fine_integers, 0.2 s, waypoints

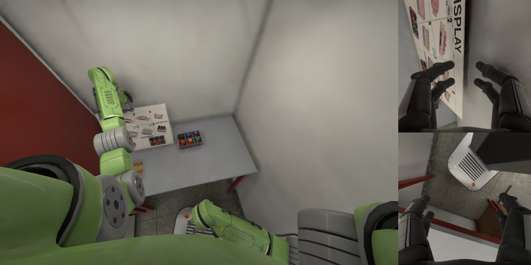R 133 -7 75, 1 0 -100, -71 71 0, 126, tips 18 -71 147, 18 71 147, -18 71 147, -18 -71 146. L 628 507 301, 32 12 -94, 88 33 34, 38, tips 19 27 147, 18 -27 147, -18 -27 146, -18 27 147. Base. Camera 104 11 866, 56 7 -82, 13 -99 0
13299,-680,7525,-12005,28967,-40,12610,1813,-7135,14718,1842,7083,14699,-1842,7068,14675,-1842,-7090,14624,62827,50741,30139,16616,23916,4177,3756,1862,2701,14663,1842,-2655,14675,-1842,-2699,14646,-1842,2694,14662,0,0,0

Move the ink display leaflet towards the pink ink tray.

13281,-665,7533,-12025,28997,32,12608,1817,-7128,14721,1842,6992,14702,-1842,6978,14679,-1842,-7082,14630,62863,50743,29492,16612,23915,4175,3698,1862,2635,14669,1842,-2519,14679,-1842,-2614,14650,-1842,2547,14665,15,19,0
